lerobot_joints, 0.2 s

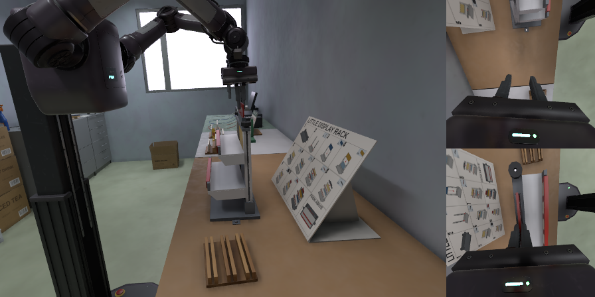R joints 126 -9 -130 72 -68 44 75, 533 1 333, 2 -17 -99, -100 1 -2, 3. L joints 136 36 -141 90 -69 35 -146, 538 291 350, 1 0 -100, -98 19 -1, 39. Torso joints 863. Base. Camera 453 -821 416, 2 96 -26, 100 -3 -5
{"right_j1.pos": 126.2, "right_j2.pos": -9.2, "right_j3.pos": -129.8, "right_j4.pos": 72.4, "right_j5.pos": -68.4, "right_j6.pos": 44.1, "right_j7.pos": 74.8, "right_grip.pos": 2, "left_j1.pos": 135.7, "left_j2.pos": 36.2, "left_j3.pos": -141.2, "left_j4.pos": 90.2, "left_j5.pos": -69.1, "left_j6.pos": 34.8, "left_j7.pos": -146.4, "left_grip.pos": 35, "t1.pos": 863.1, "forward.pos": 0.0, "left.pos": 0.0, "turn_left.pos": 0.0}

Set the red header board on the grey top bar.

{"right_j1.pos": 126.1, "right_j2.pos": -9.3, "right_j3.pos": -129.9, "right_j4.pos": 72.3, "right_j5.pos": -68.4, "right_j6.pos": 44.1, "right_j7.pos": 74.8, "right_grip.pos": 18, "left_j1.pos": 135.6, "left_j2.pos": 36.1, "left_j3.pos": -141.2, "left_j4.pos": 90.0, "left_j5.pos": -69.0, "left_j6.pos": 34.9, "left_j7.pos": -146.4, "left_grip.pos": 35, "t1.pos": 863.1, "forward.pos": 0.0, "left.pos": 0.0, "turn_left.pos": 0.0}
